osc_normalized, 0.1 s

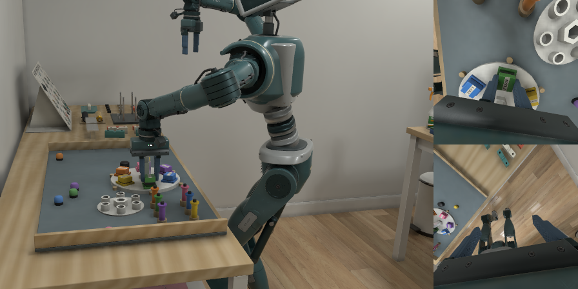R 378 -174 389, 0 0 -100, 0 -100 0, 110. L 278 413 55, 0 0 -100, 83 56 0, 31. Base. Camera -329 1688 557, 29 -92 -27, -95 -31 4

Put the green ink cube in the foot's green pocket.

[0.000, 0.000, 0.000, 0.000, 0.000, 0.000, -1.00, 0.001, -0.002, -0.011, 0.000, 0.000, 0.000, 0.60, 0.000, 0.000, 0.000]
